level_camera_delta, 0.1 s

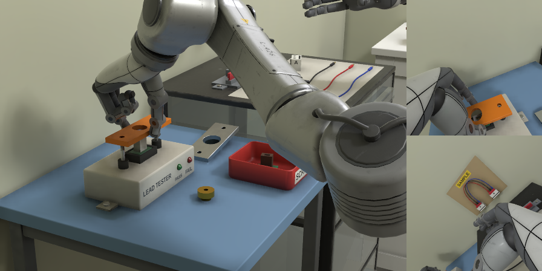R 249 213 1300, -67 11 -73, -72 14 68, 104, tips 9 -10 133, 25 112 135, 7 113 135, -11 113 131. L -101 347 964, 12 96 25, 91 -1 -41, 22, tips 14 -23 134, 17 -73 136, 7 -49 68, -11 -47 60. Camera 443, 0 35 94, 100 1 0

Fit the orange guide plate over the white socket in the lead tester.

R500500500500500500500 L501506500500500500485t501483496i502516495m500501501r500500500
